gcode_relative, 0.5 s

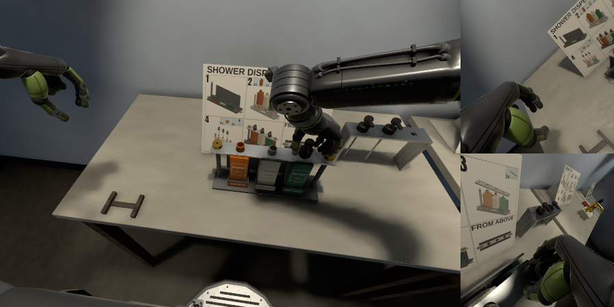R 461 -143 188, 0 -1 -100, 42 -91 1, 49, tips 15 15 124, 21 79 126, 4 79 125, -13 79 122, -27 82 110. L 398 380 309, 0 -1 -100, -99 17 0, 33, tips 15 -23 125, 23 -71 125, 7 -71 125, -10 -40 66, -21 -39 59. Base. Head 7 50. Camera 99 11 571, 64 8 -77, 12 -99 0

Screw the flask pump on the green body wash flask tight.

T1 G91 G1 X-0.6 Y0.4 Z38.4 A0.0 B0.0 C4.0 S49.6
T2 G91 G1 X0.0 Y0.0 Z0.0 A0.0 B0.0 C0.0 S32.8
